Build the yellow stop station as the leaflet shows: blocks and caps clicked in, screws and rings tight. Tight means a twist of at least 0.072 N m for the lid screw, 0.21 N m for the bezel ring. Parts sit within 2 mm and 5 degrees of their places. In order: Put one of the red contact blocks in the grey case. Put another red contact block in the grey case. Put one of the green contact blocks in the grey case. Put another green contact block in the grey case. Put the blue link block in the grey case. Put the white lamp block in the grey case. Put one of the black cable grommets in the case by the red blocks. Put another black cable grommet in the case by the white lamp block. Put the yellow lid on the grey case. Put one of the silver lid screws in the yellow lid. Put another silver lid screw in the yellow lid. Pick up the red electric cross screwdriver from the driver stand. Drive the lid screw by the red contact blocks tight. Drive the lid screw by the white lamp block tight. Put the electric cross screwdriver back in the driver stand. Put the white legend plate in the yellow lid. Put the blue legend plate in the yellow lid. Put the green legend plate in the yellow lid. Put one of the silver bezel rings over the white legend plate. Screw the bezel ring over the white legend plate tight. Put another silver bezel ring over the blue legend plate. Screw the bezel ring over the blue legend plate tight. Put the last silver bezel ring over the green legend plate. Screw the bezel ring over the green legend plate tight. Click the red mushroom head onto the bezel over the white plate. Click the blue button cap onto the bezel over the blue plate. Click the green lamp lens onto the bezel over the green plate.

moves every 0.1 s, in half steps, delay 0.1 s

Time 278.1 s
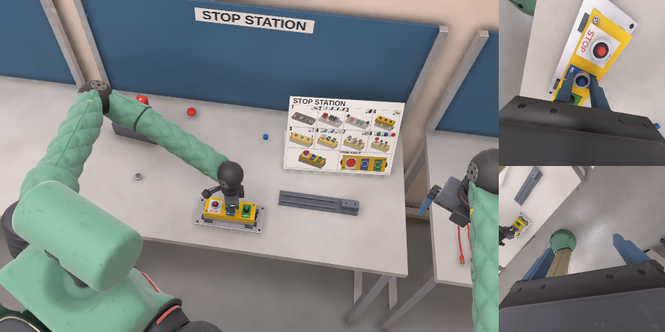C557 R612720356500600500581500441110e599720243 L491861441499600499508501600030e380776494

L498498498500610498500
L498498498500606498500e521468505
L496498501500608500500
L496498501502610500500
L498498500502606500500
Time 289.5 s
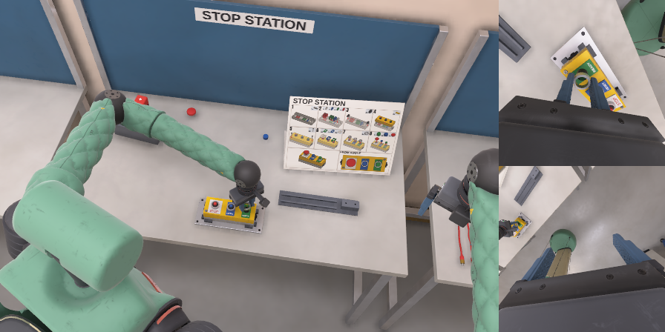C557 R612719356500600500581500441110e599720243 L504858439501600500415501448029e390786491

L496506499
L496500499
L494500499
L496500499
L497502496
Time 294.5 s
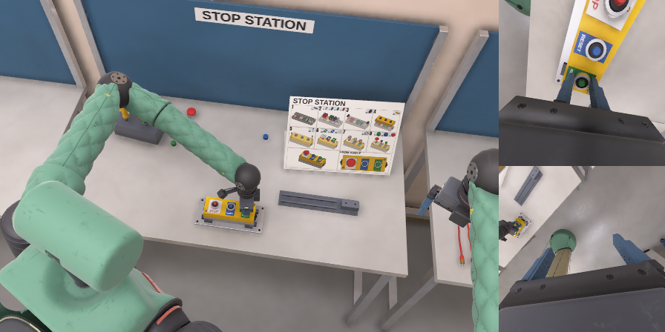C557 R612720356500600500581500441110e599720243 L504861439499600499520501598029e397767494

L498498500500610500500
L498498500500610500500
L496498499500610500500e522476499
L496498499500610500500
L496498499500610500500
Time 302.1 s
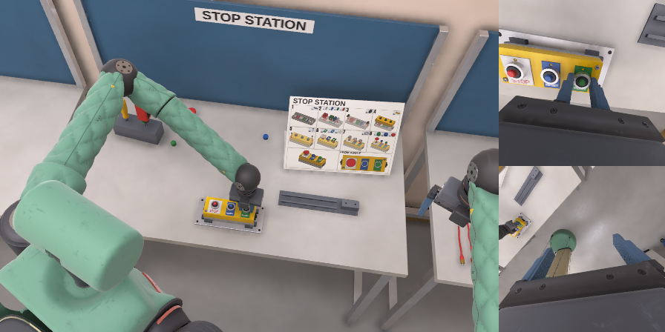C557 R612719356500600500581500441110e599720243 L504861439500600500592500460029e403753495

L496498501500610500500
L496498501500608500500
L498498500500610500500e525480494
L498498500500608498500
L498498500500600498515
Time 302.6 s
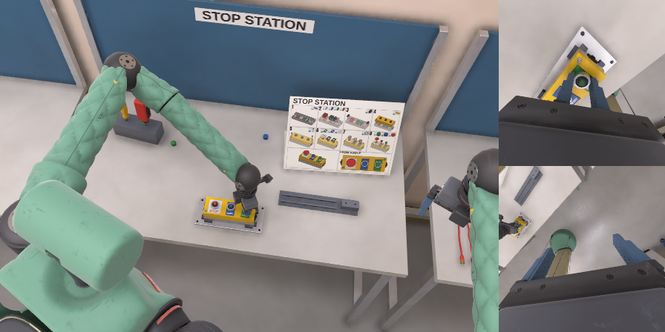C557 R612719356500600500581500441110e599720243 L504861439500600500512500401029e407747494

L498498500502562500513
L498498500502524500500
hold
hold
hold
hold
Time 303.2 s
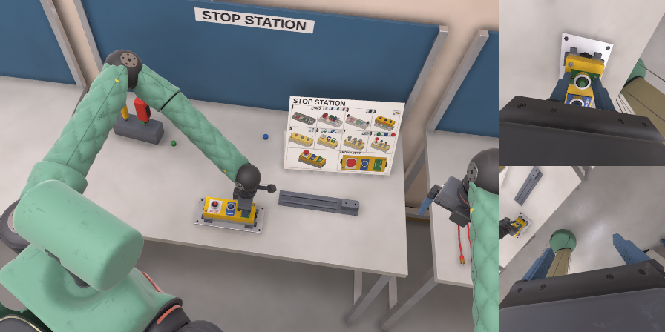C557 R612719356500600500581500441110e599720243 L504861439501600501484501401042e408745494

hold
L498496498500454500500e506510499
L496496499500408500500
L496498501500392500500e496530501
L498498500500392498500
L498496498500392498500e494528501
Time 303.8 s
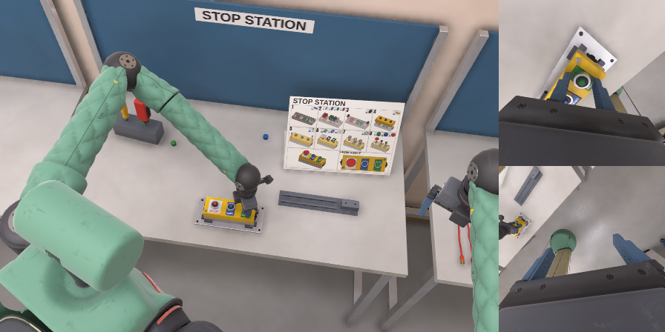C557 R612719356500600500581500441110e599720243 L504861439500600501546501411042e405750494

L496498499500390500500
L496498499500390500500e500530498
L498498500500392500500
L498496500500390500500e496532499
L496498499500392498500
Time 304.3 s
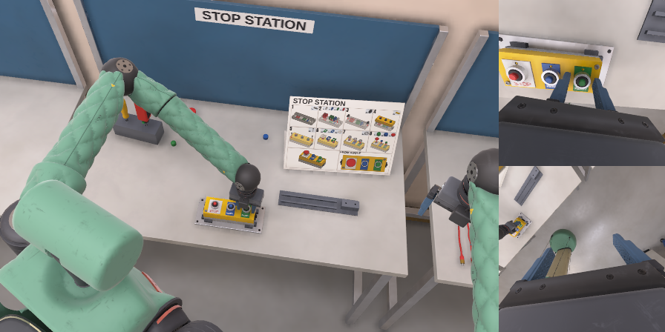C557 R612719356500600500581500441110e599720243 L504861439499600501600501494042e402757495

L498498498500392498500e496528499
L496500499500394500500
L498496500500392500500
L498498498500394500500
L498498500500390500500e495532497
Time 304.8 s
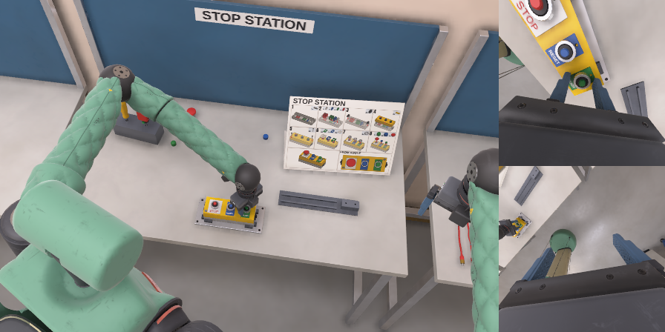C557 R612719356500600500581500441110e599720243 L504861439499600499556501583042e398765494

L496498501500392500500
L496498499500392500500
L497498496500392500500e499536494
L498498500502390500500
L498496500502392500500
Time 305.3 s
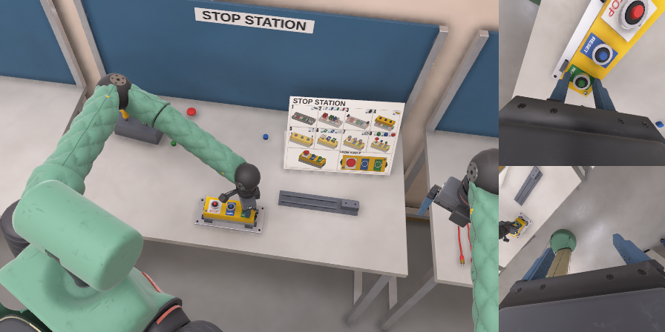C557 R612719356500600500581500441110e599720243 L504861439500600499458501591042e395773494

L496498499500394500500e497530494
L496498499500394500500
L498496500500394500500
L498498500500392500500
L498498500500392500500e499536490
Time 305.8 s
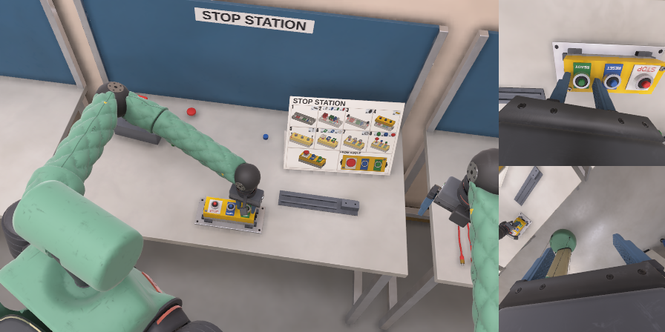C557 R612719356500600500581500441110e599720243 L504861439500600499401501512042e392782492

L498498498500400500477
L498498498500436500500
hold
hold
L498498498502500500500
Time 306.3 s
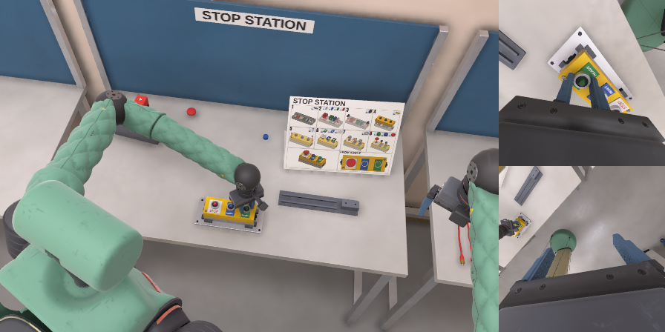C557 R612719356500600500581500441110e599720243 L504861439501600499411500454030e390787491

hold
hold
hold
hold
L496498501500546498500
L496498501500592498500e519470505
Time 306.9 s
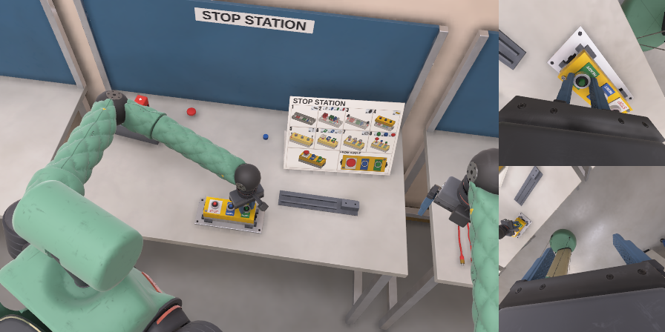C557 R612719356500600500581500441110e599720243 L504861439501600500406501466029e391786491

L496498499500608500500
L498498498500610500500
L496498499500610500500e521466505
L496498501500610500500
L496498501500608500500
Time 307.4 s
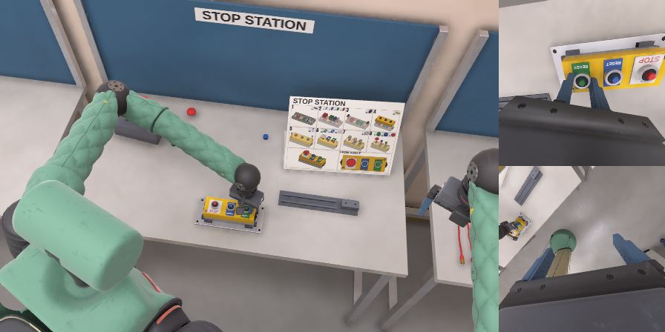C557 R612719356500600500581500441110e599720243 L504861439500600499422501563029e394776493

L496498501500608500500e521472503
L496498501500610500500
L496498501500610500500e521468503
L496496501500610500500
L496496501500606500500
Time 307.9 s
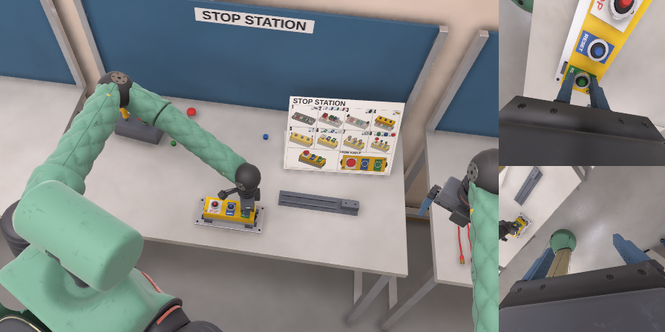C557 R612719356500600500581500441110e599720243 L505861439499600499514501599029e398767494

L496496499500608498500e518470501
L496496499500610498500
L496498501502608500500
L496496501502608500500
L496496501500610500500e526474496
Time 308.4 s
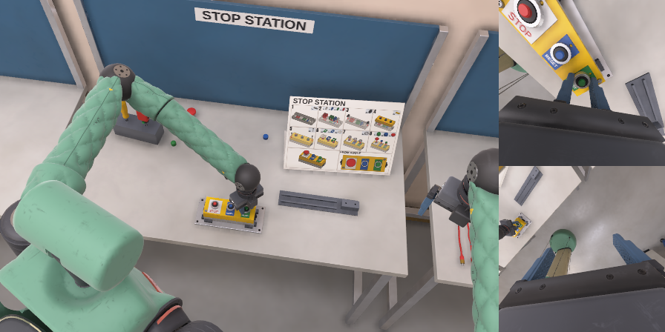C557 R612719356500600500581500441110e599720243 L504861439500600500592500540029e401759495

L496496501500610500500
L496496501502608500500
L498496498502608500500e526476496
L498496498500610500500
L498496498500610500500
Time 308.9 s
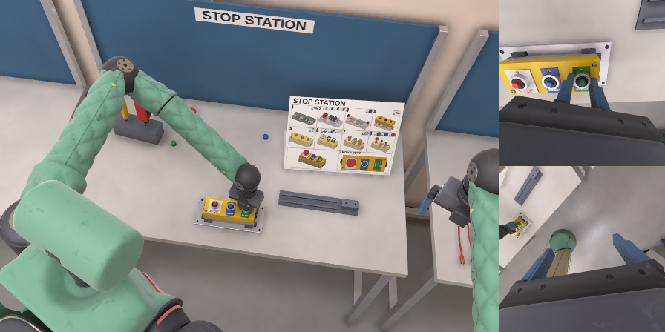C557 R612720356500600500581500441110e599720243 L504861439500600501581500441029e404752494

L498496500500608500500e523482495
L498496500500608500500
L498496500500608500500e520480497
L496496501500602500514
L496496499500562500513
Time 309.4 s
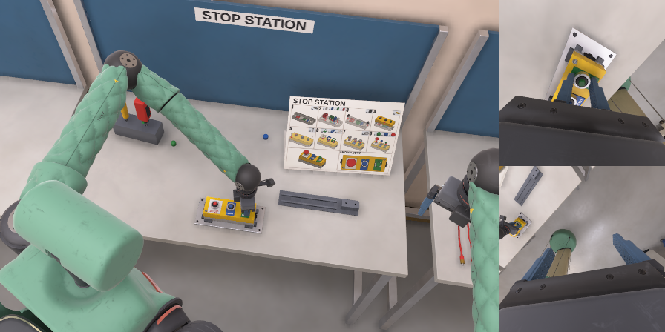C557 R612719356500600500581500441110e599720243 L504861439500600500494500400029e408745494

hold
L498496500500504500500
hold
hold
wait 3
L496498499500454498500e502514500
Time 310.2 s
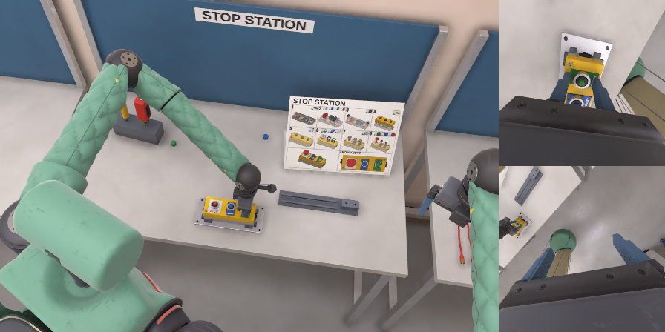C557 R612719356500600500581500441110e599720243 L504861439500600500484500401042e408745494

L496498501500408500500
L496498501500390500500
L496498501500392500500e496528501
L496498499500394500500
L498496498500392500500
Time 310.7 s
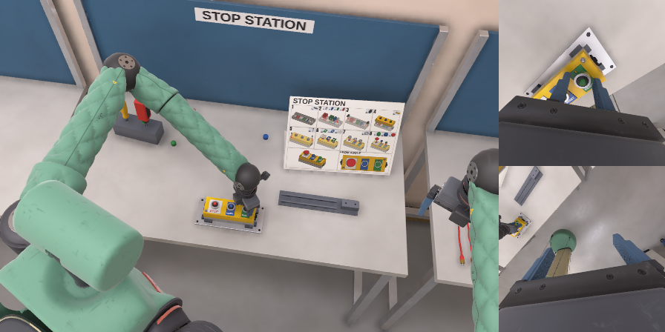C557 R612719356500600500581500441110e599720243 L504861439500600500564500423042e405750494

L498498498500394500500e496526501
L498498498500392500500
L498498498500392500500
L496498501500390500500
L496498501502392500500e496530499
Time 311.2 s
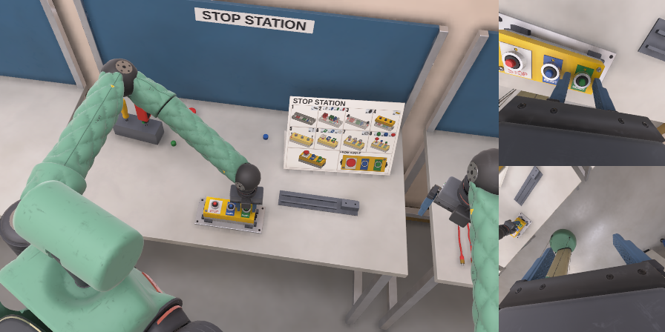C557 R612719356500600500581500441110e599720243 L504861439499600500599501514042e401758495

L496498499500390500500
L498496498500390498500e497530496
L496498501500392500500
L498496500500394500500
L498500500500392500500e497532496
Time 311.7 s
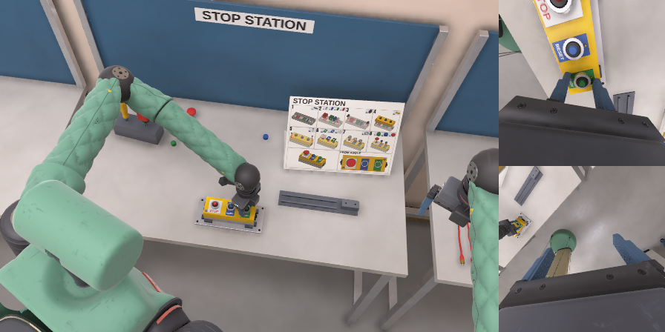C557 R612719356500600500581500441110e599720243 L504861439499600499539501592042e397766494

L498498498500392500500
L498496498500392500500
L498498498500390500500
L498498500502392500500e499532494
L496498501500392500500
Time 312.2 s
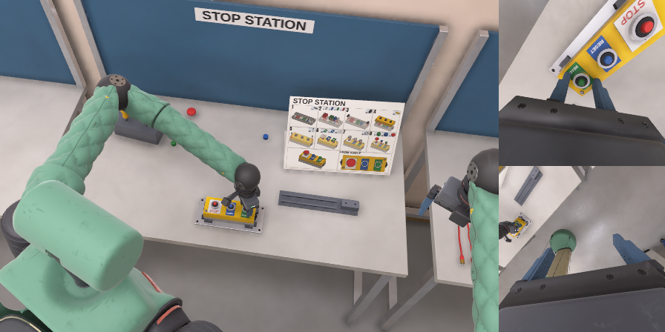C557 R612719356500600500581500441110e599720243 L504861439500600499441501580042e394774493

L496498501500394500500
L496500499500390500500e497536492
L498498498500392500500
L498496498500392500500
L498498498500400500477e501534490
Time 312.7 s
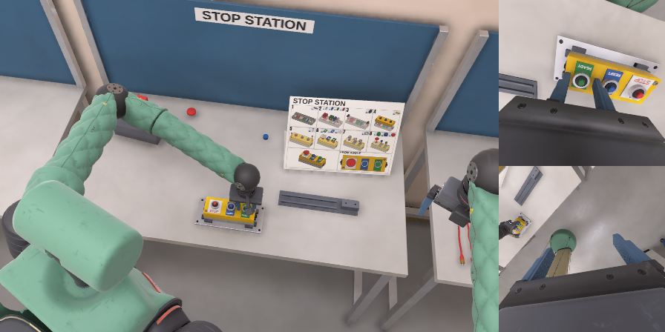C557 R612719356500600500581500441110e599720243 L504861439501600499400501491042e391784492

L498498500500440500500
L500496498500476500500
L498498498
hold
hold
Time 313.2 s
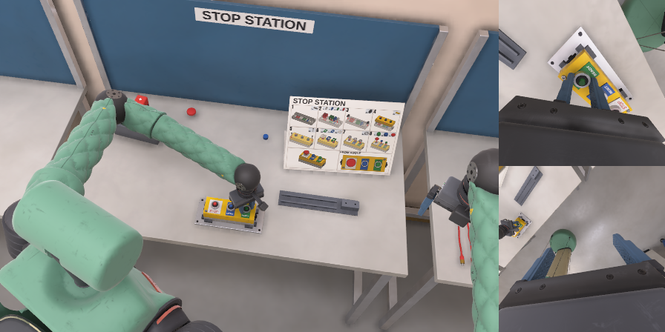C557 R612719356500600500581500441110e599720243 L504861439501600500411501454029e391786491

hold
hold
L498498500500546500500
L498498500500592500500
L498498500500606500500e521466507
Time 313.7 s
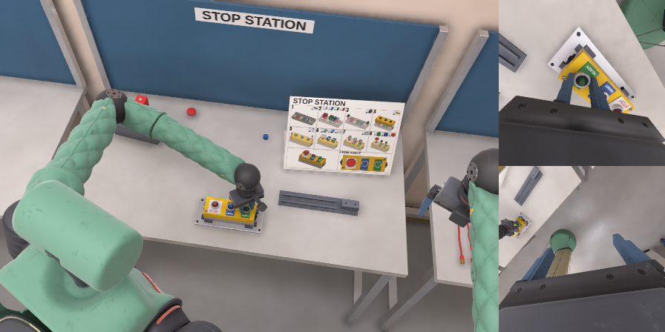C557 R612719356500600500581500441110e599720243 L504861439501600499403501476029e391783492

L496498501502608500500
L496498501502608500500
L496498499500608500500e523470503
L496498499500610500500
L496498501500610500500
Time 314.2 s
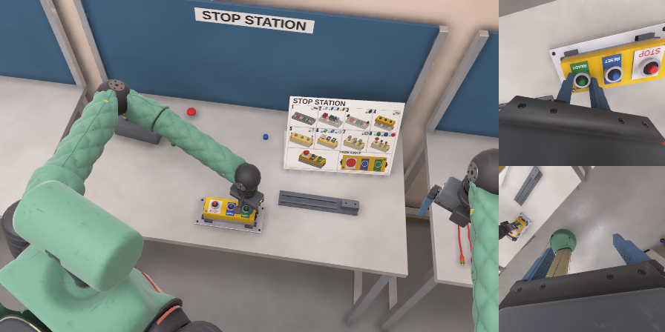C557 R612719356500600500581500441110e599720243 L505861439500600499430501571029e395773493

L496498501500606500500e521468503
L496498501500608500500
L496498501500608500500
L494498501500606500500e518472501
L494498501500608500500
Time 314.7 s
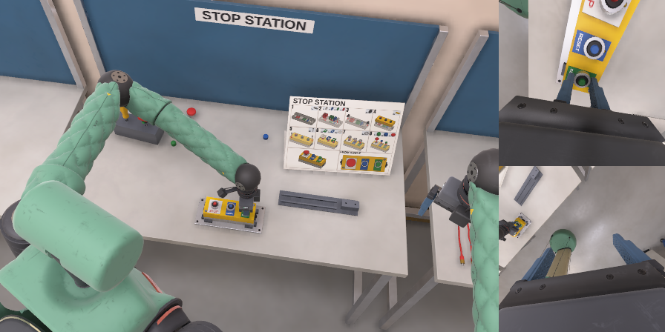C557 R612720356500600500581500441110e599720243 L505861439500600499525501597029e398765494

L494498501500608500500
L494498501502608500500
L494498503502608500500e522472499
L494498503502610500500
L496498501502610502500
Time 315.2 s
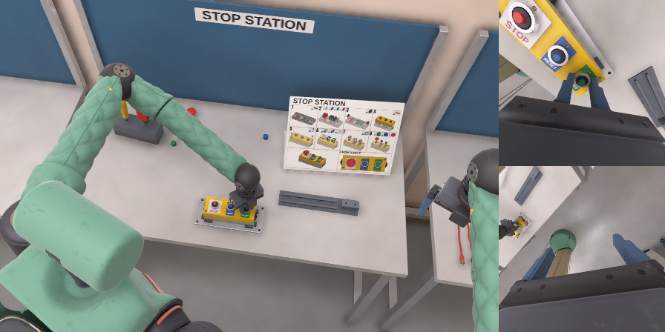C557 R612719356500600500581500441110e599720243 L504861439500600500595500530030e401757495

L496498499500610502500
L495498497500612500500e522476497
L494498499500612500500
L494498499500614502500
L494498501500610502500e527478494
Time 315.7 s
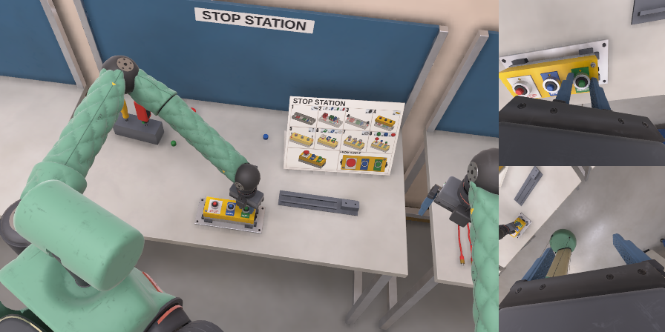C557 R612720356500600500581500441110e599720243 L504861439500600500574500433030e405750494

L496498501500608500500
L496498501502610500500
L496498501502604500515
L498496500500566500512
L498496500500526500500
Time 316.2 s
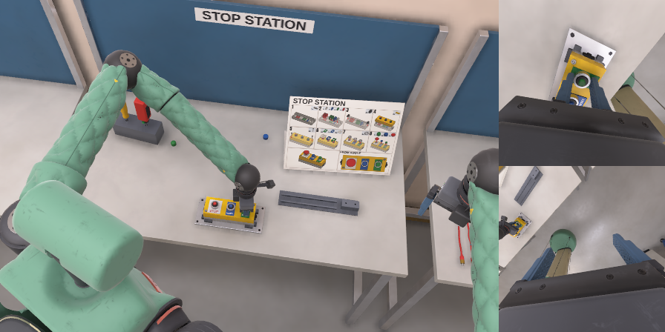C557 R612719356500600500581500441110e599720243 L504862439501600500489500401041e407745494

hold
hold
hold
hold
hold
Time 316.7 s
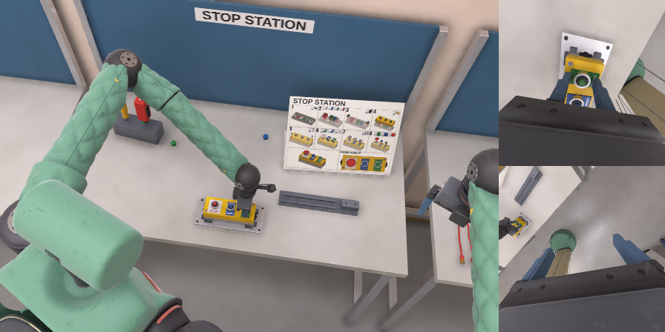C557 R612719356500600500581500441110e599720243 L504861439501600500484500401043e408745494

L498498498500466500500e506508499
L496498499500432500500
L496496499500420500500
L498496498500422500500
L498498498500420500500e502518500
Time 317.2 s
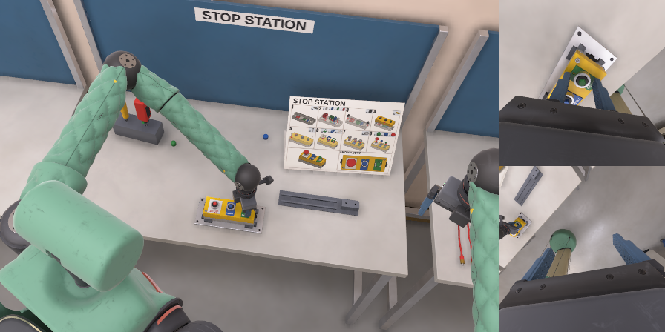C557 R612719356500600500581500441110e599720243 L504861439500600500538500407043e406748494

L498498500500424500477
L498496500500454500500
L498498498500490500500
L498498500500532500500
L498498500500564498500
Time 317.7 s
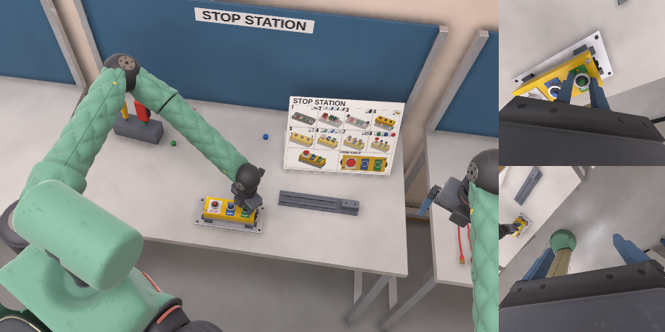C557 R612720356500600500581500441110e599720243 L504861439500600500561500421030e406749494

L496498501500580498500
L496498501502584500500e522482497
L496498501502586500500
L496498501500578500500
L496498501500552500500
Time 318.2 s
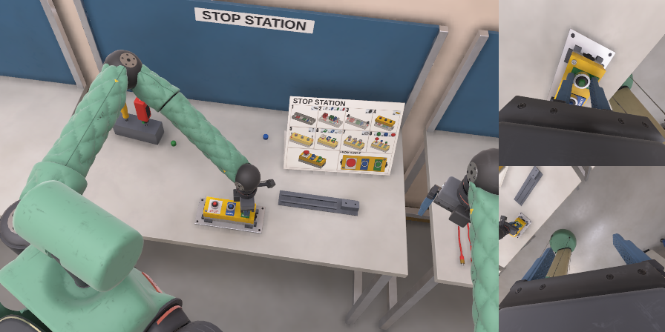C557 R612719356500600500581500441110e599720243 L504861439501600500492500400030e408745494

hold
hold
hold
L496496501502500500514
L496496501502500500513
hold
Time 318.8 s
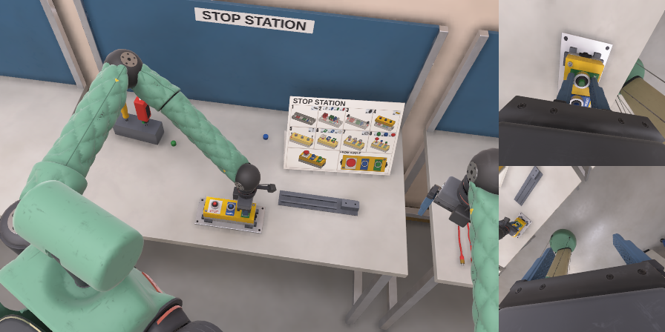C557 R612719356500600500581500441110e599720243 L504861439501600501484501401044e408744494

hold
hold
hold
L498478498
L496460503
L487456520500494500500
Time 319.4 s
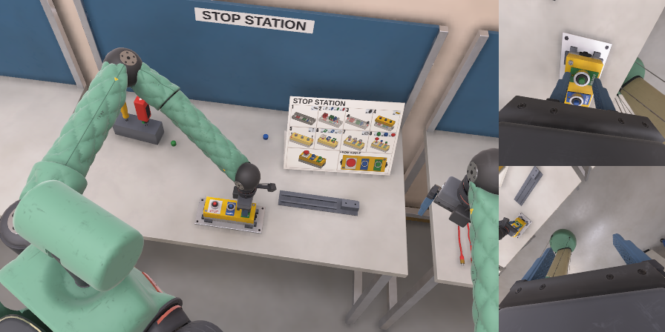C557 R612719356500600500581500441110e599720243 L504857439501600501484501401042e407742494

L474462542498488500514e463476507
L464474570500484500500
L456490589500480500500
L451500596500478500500
L453502596500478500500
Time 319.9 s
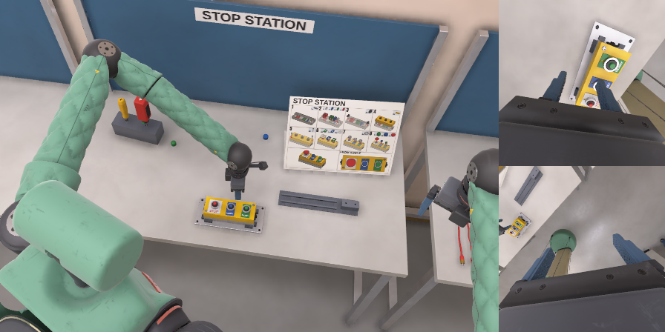C557 R612719356500600500581500441110e599720243 L495852458501600500500500400056e389738497

L453504592500478500500
L452506590500478500500e448504503
Re504498512 L452504590500478500500
L456504589502478500500
L455508591502478500500e464512499
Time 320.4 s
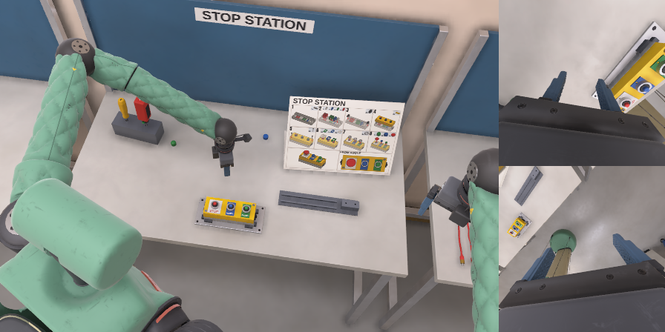C557 R612720356500600500581500441110e599721243 L482855483500600500521500402056e371740497

L457504593500480500500e467502499
L453510596500478500500
L453510592500478500500
L453504594502478500500
L453504594502478500500e482512499
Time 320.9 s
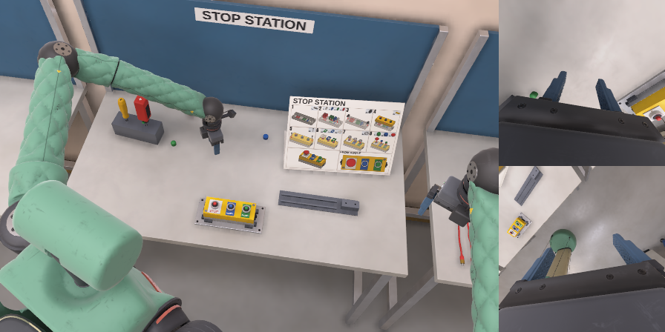C557 R612719356500600500581500441110e599721243 L470857509500600500541500409056e358741496

L455506591500480500500e490514499
L452508590500480500500e492512499
L451506594500478500500
L455502595502478500500
L455504593502478500500
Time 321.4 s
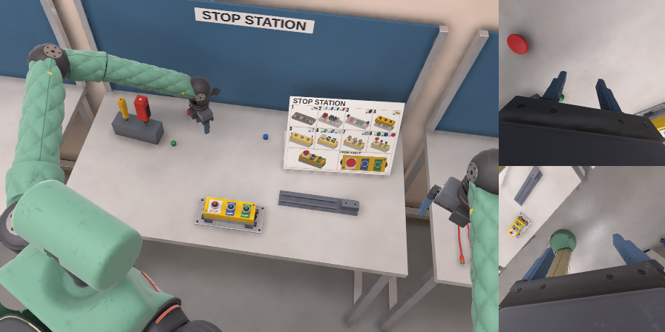C557 R612719356500600500581500441110e599721243 L458859535500600500558500419056e352743495

L450508590500478500500
L451512594500478500500e519522503
L457516591502478500500
L466526574502482500500
L471534553502486500500
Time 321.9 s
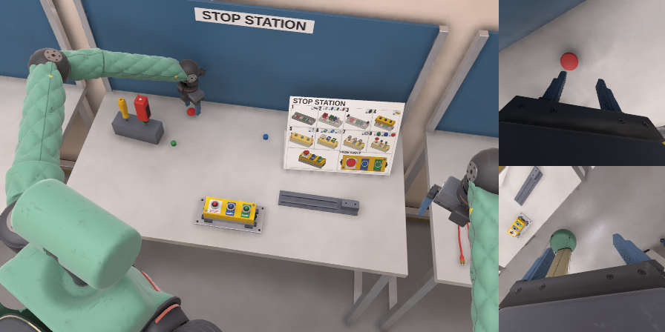C557 R612719356500600500581500441110e599720243 L446864559500600500573500432056e353749495

L483532525502492500500
L493524507
L498518498
L498508498
hold
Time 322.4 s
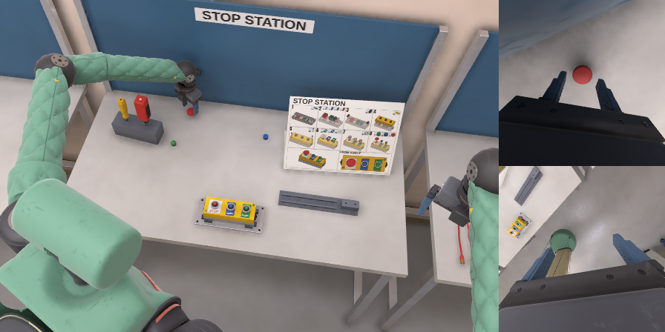C557 R612719356500600500581500441110e599720243 L444870562500600501576500434056e354753495

hold
hold
L498508498
L497518496
L497524496
L498520498
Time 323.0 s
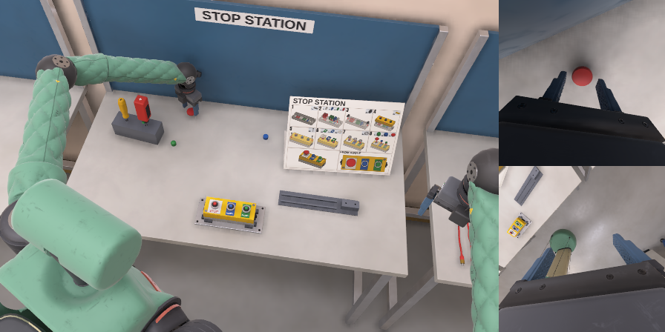C557 R612719356500600500581500441110e599720243 L444873562500600501576500434056e356755495

L498514500500500500500
L498506500
hold
L498498498
L498498498500500500473
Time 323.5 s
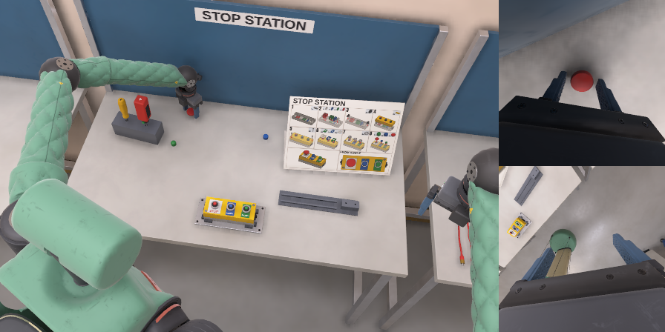C557 R612719356500600500581500441110e599720243 L444876562500600501576500434056e356756495

hold
hold
hold
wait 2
L498490498
L498480498
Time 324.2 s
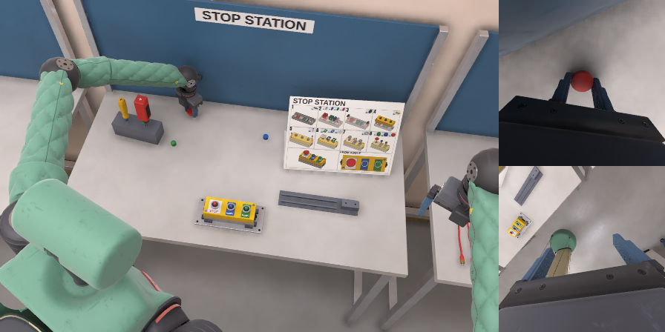C557 R612719356500600500581500441110e599720243 L444877562500600501576500434038e356756495

L500468488e510488503
L506456469
L512454446
L517460423
L521470406
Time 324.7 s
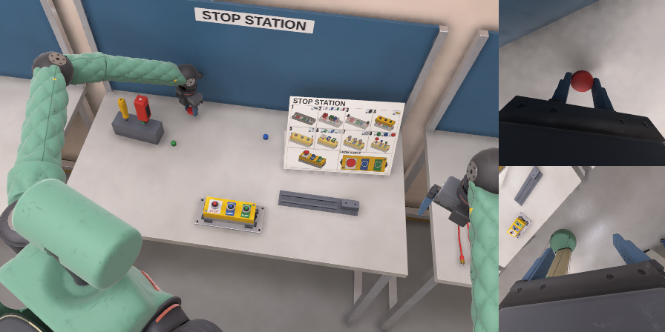C557 R612719356500600500581500441110e599721243 L447867553500600501576501434038e351748495

L524474400e502482502
L524478398e508482501
L520478400e506488501
L519480396e506492501
L522476400e512490502
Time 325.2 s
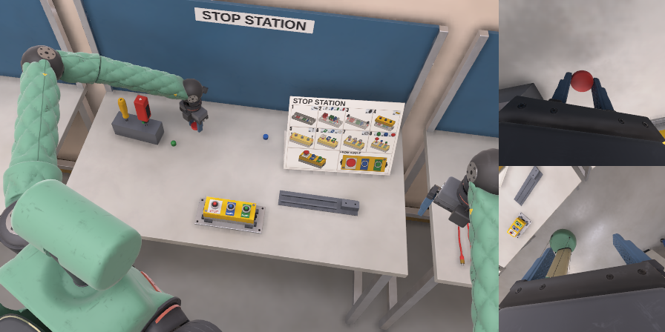C557 R612720356500600500581500441110e599720243 L454861526500600501576501434038e347742494

L522480400e525492504
L524482398e525492504
L524480402e527492504
L524480400e533496505
L523478404e531496506
